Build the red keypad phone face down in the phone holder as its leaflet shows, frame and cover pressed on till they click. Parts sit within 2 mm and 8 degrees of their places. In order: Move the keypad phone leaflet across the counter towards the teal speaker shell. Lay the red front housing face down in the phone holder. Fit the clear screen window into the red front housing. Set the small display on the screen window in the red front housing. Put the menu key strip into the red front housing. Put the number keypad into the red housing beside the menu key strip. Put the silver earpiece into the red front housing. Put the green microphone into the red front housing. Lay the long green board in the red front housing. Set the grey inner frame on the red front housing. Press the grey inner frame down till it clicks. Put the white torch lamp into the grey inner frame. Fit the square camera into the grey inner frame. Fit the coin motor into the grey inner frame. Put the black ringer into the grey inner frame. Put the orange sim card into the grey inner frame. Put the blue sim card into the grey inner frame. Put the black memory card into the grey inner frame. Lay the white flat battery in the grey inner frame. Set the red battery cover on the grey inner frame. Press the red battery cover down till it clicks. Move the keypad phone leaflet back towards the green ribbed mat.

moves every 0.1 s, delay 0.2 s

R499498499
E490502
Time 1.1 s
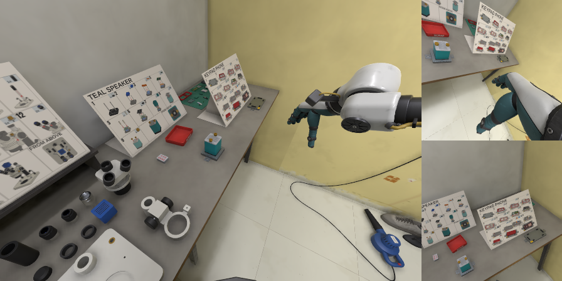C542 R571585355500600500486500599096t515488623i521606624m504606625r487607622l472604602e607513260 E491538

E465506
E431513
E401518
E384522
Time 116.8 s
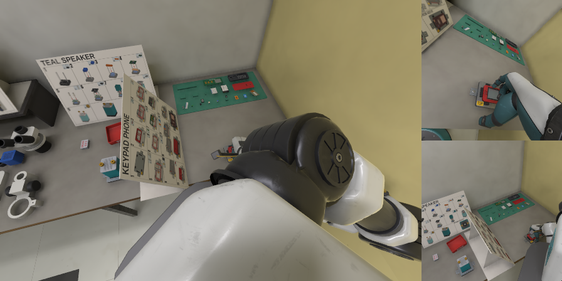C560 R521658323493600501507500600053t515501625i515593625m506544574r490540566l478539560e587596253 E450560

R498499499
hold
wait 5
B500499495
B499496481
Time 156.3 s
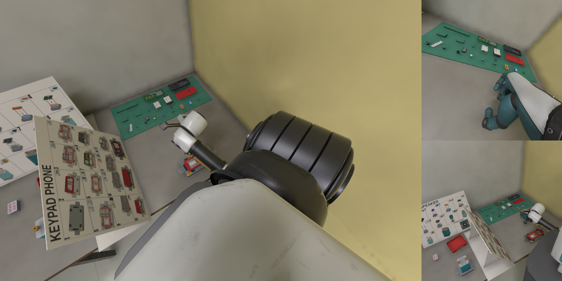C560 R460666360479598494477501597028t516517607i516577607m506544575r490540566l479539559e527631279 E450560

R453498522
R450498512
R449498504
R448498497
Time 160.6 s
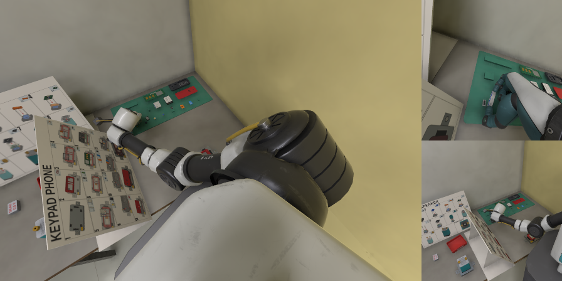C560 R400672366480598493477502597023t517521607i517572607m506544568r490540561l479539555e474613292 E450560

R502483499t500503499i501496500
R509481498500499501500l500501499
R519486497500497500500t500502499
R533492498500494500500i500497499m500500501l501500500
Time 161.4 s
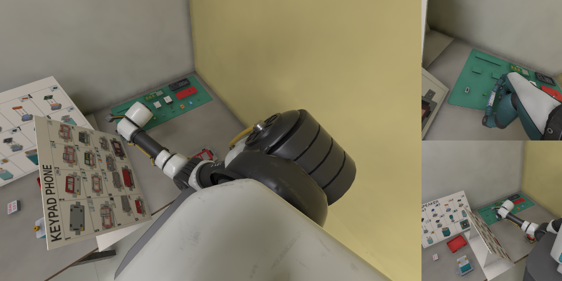C560 R419665365480598492468501595022t517521607i517572608m506544567r490541560l479540554e490624286 E450560

R554499489500490500500
R551499482500493500500t500502499i501496498
R550499475499496500500t500503499r500501499
R546498469499497500500m500500499
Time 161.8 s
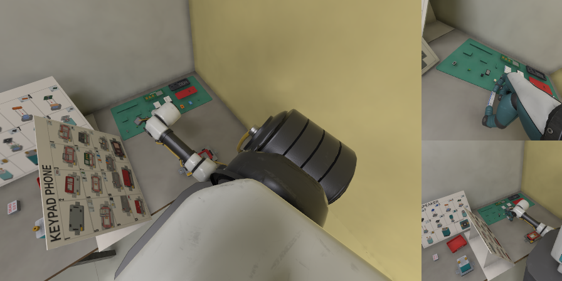C560 R441665361481598491456500590022t517521607i517572608m506544567r490541560l479540554e512630282 E450560

R543499465
R542500462499498499500
R541499463499498499500
R541499463499498500500
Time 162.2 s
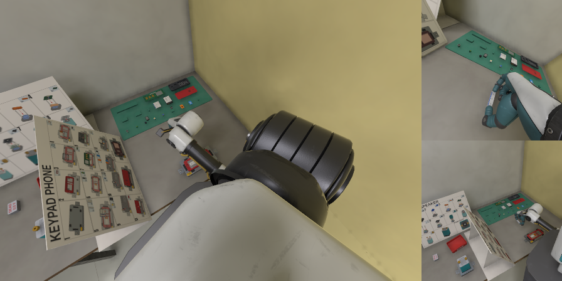C560 R460665347481598489453501588022t517521607i517572608m506544567r490542560l479540554e533631271 E450560

R542499463499498500500
R539499465499497500500
R535500467
R528501473499499499500t499502499i500496499
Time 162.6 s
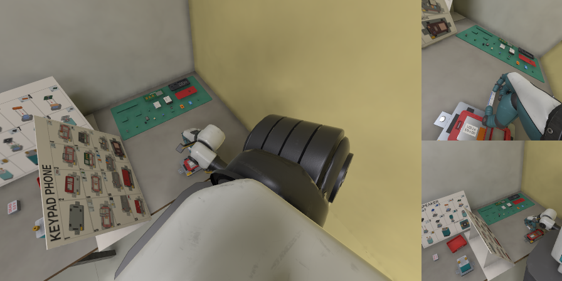C560 R479665330482598488450501586022t517521607i517572608m506544567r490542560l479540554e554624259 E450560

R518502482499499499500
R508502492m500500501
R501502498t500502499r500500501
R499501500l500500501
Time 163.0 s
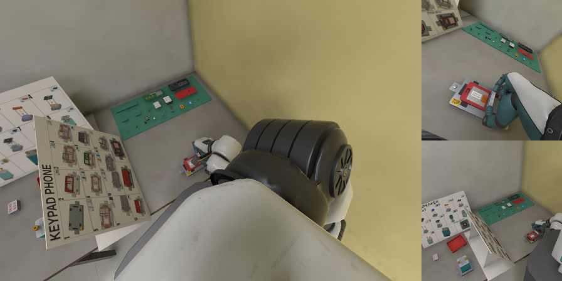C560 R485666324482598487449502586022t516521607i517572608m506544567r490542560l479540554e564618253 E450560

hold
hold
hold
hold
R497500500
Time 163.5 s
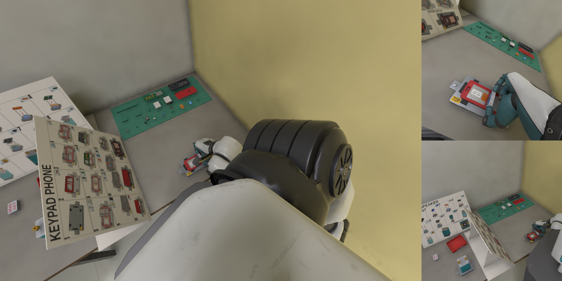C560 R486666323482598487449502586022t517521607i517572608m506544567r490542561l478540555e564618253 E450560

hold
hold
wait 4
R498501500498500505500
R499503501496501510500
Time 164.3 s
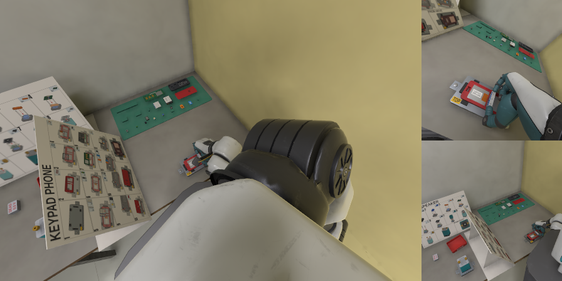C560 R485666323482598487449502586022t517521607i517572608m506544567r490542561l478540555e564618253 E450560

R500504501496501508500
R499503501
hold
hold
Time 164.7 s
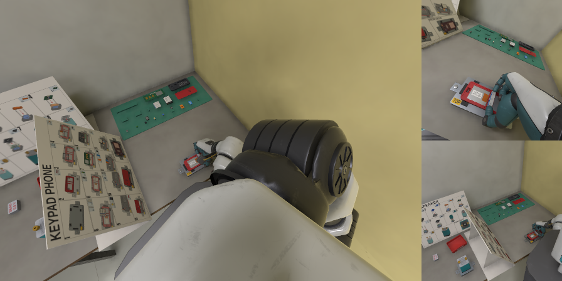C560 R485668324473595483449501586022t517521607i517572608m506544567r490542561l478540555e570615258 E450560

R498499499
hold
hold
hold
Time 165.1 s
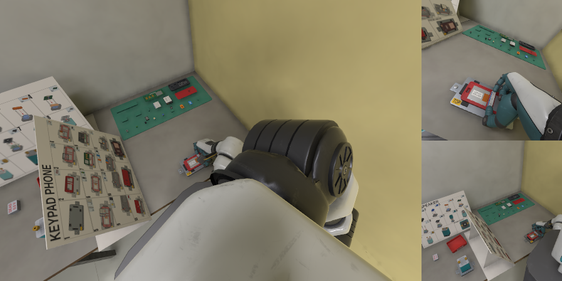C560 R485668324473595483449501586022t517521607i517572608m506544567r490542561l478540555e570615258 E450560

hold
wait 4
Rt500501500i501498500
Rt500501500i500499500
Rt500498500i500502500
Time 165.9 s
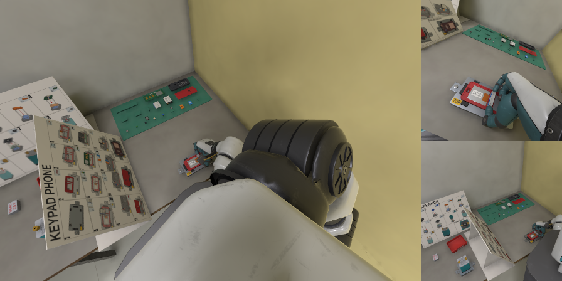C560 R485668324473595483449501586022t517521607i517572608m506544567r490542561l478540555e570615258 E450560

Rt499496500i499504500
Rt500497500
hold
R499497500
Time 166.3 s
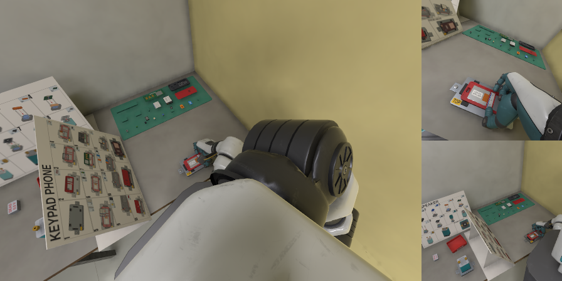C560 R485668324473595483449501586027t516518607i516575608m506544567r490542561l478540555e570615258 E450560

R499492500
R498490500i500501500m500500502r500500501l500500501
Rm500500504r500499503l500500502
Rm500500505r500498503
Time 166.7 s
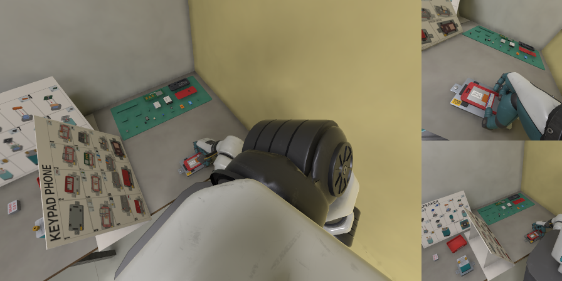C560 R485665324473595483449501586028t517518607i516576608m506544569r490542561l478540556e571614258 E450560

Rm500500504r500499503l500500502
Ri500499500r500500502
R495499505t499499500i500501499r500500502l500500501
R487499514501500499500m500500501
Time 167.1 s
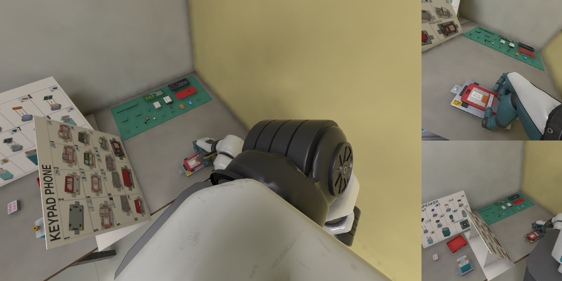C560 R485665324473595483449501586028t517518607i516576608m506544573r490540565l478540558e571614259 E450560

R478499526i500501500l501499501
R472499534501500499500
R468498540501500498500
R467498541l500500501
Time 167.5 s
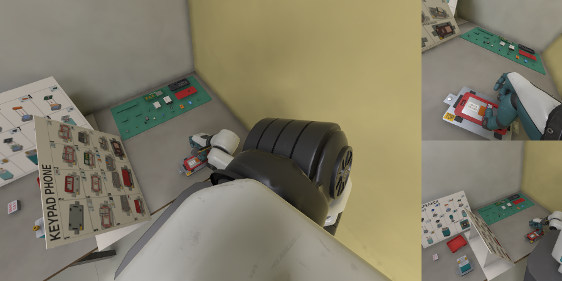C560 R478666333474595484449501586029t516517607i516577608m506544574r490540566l479539559e563620267 E450560

R466498541501500498500
R467498541
R467498541501500499500
R467498541502500499500
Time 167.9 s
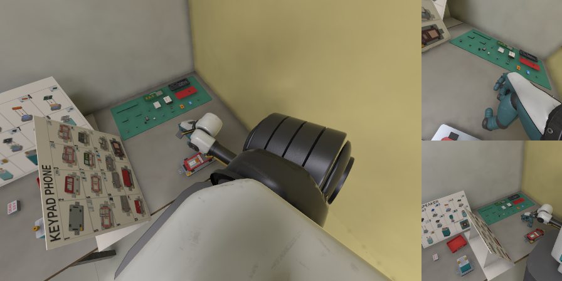C560 R463665353476596484449501586029t516517607i516577608m506544574r490540566l478539560e545627281 E450560

R467499540502500498500
R466498541
R467498541501501499500
R468498540502501499500
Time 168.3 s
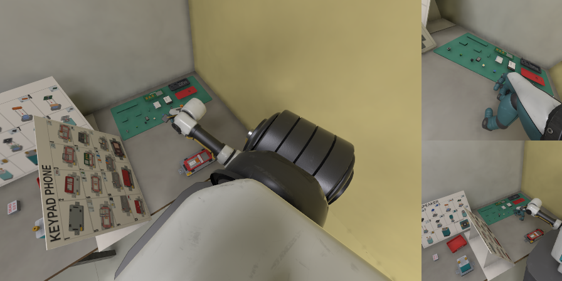C560 R451665368478596485449501586029t516517607i516577608m506544574r490540566l478539560e527628294 E450560

R468498540502500498500
R467498541
R468497540502500499500
R469498539502501499500
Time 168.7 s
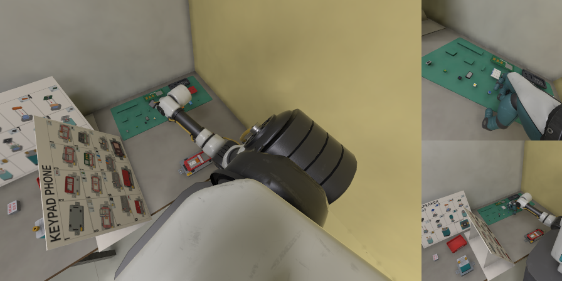C560 R438665385480597486449502586029t516517607i516577608m506544574r490540566l478539560e508622306 E450560

R474499533
R481502523501500499500
R489503513
R496502505
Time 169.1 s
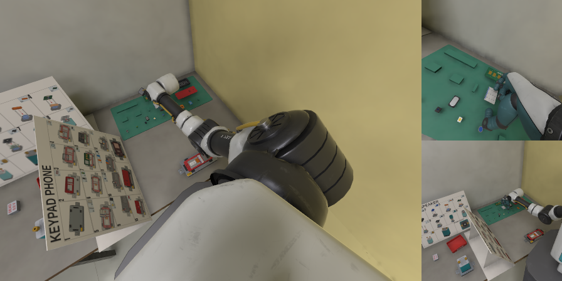C560 R428666399481597487449502586029t516517607i516577608m506544574r490540566l478539560e492610317 E450560

R500501500
R501500498501501500500
R501499498
hold
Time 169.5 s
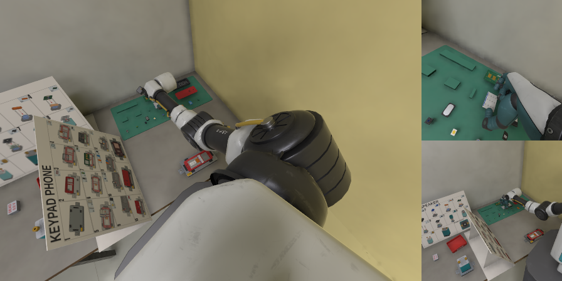C560 R427667401482598488449501586029t516517607i516577608m506544574r490540566l478539560e490608319 E450560

hold
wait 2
R502497498
hold
hold
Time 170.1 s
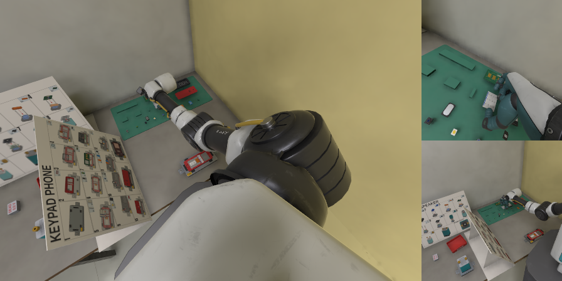C560 R427667401482598488449501586029t516517607i516577608m506544574r490540566l478539560e490608318 E450560

R500498498
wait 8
R500503499
R501507498501500500500
R500505498
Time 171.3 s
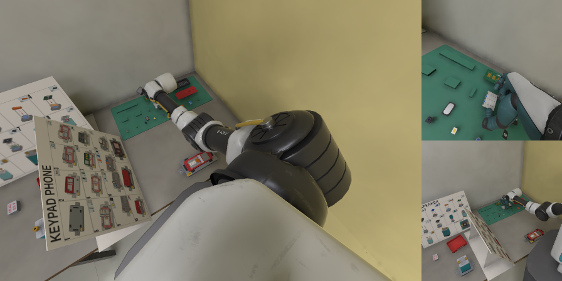C560 R427668401482598488449501586029t516517607i516577608m506544574r490540566l478539560e490608318 E450560

hold
hold
hold
Rt501505500i501495500
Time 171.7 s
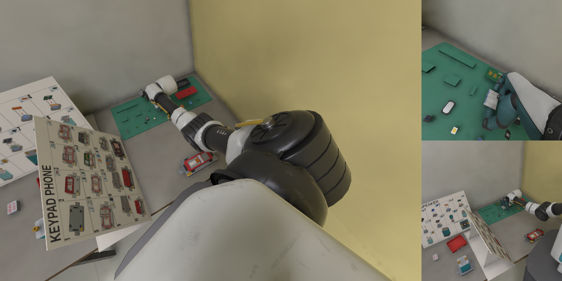C560 R427670401482598489449501586029t516517607i516577608m506544574r490540566l478539560e490608318 E450560

hold
Ri501495500
Rt500503500i500496500
Rt500499500i500499500
Rt500500499i500497499m500500499r500500499l500500499
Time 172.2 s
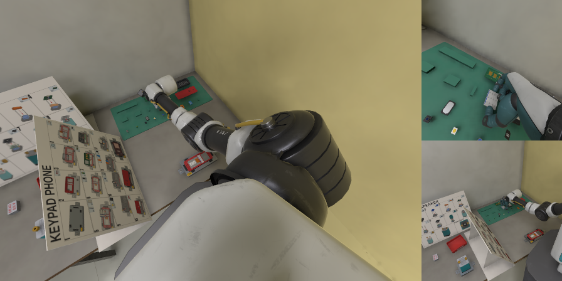C560 R427669401482598489449500586022t516521607i517572608m506544574r490540566l478539560e490608318 E450560

Rt500501499m500500497r500500497l500500497
Rt500503499i500496499
Rt500504499m500500497r500500497l501501497
Rm500500497r500500497
Rt500503499m500500497l500501498
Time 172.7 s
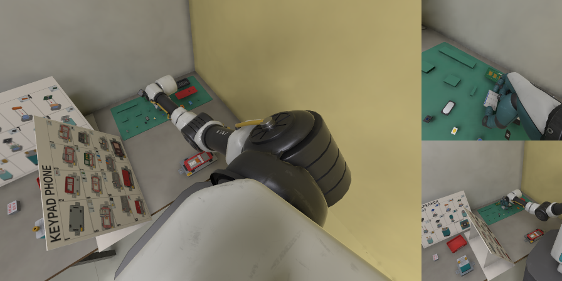C560 R427670401482598489449501586023t517520607i517572608m506544571r490540563l478540557e490608318 E450560

Rm500500497r500501498l500500498
hold
R501494498
R502487497m500500499r500501499
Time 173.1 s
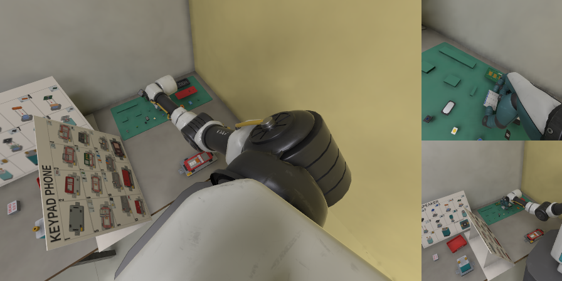C560 R427670401482598489449501586023t517520607i517572608m506544567r490541560l479540554e490608318 E450560

R507485492
R514489483
R523495473
R530497465
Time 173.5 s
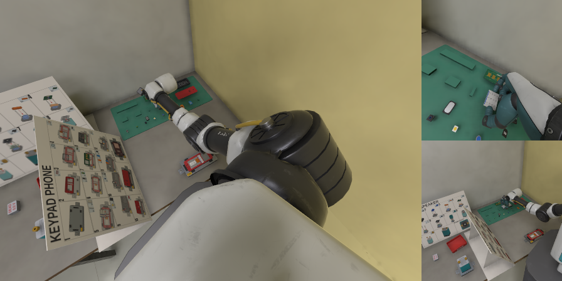C560 R430665398482598489450500586023t517520607i517572608m506544566r490541559l479540554e495613315 E450560

R534498461
R534499459
R534499458
R535499458
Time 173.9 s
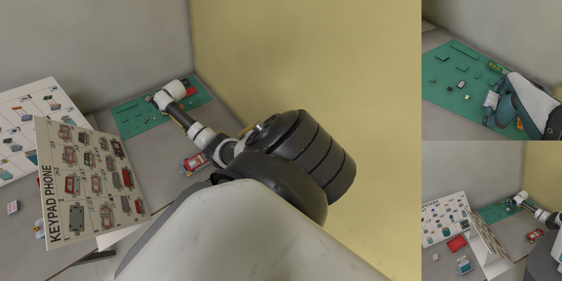C560 R442665383481598489450500586023t517520607i517572608m506544566r490541559l479540554e512624303 E450560

R535499459499499500500
R534499459
R534499460
R534499460
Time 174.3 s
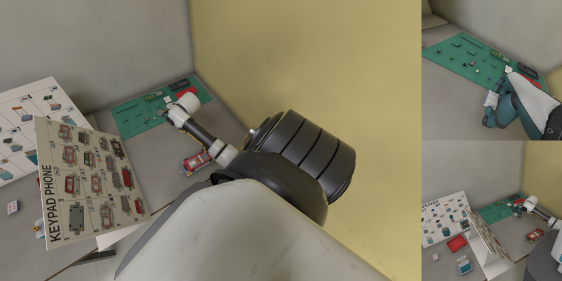C560 R455665368481598489449500586023t517520607i517572608m506544566r490541559l479540554e532628291 E450560

R534499459
R534499459
R534500459
R534500459
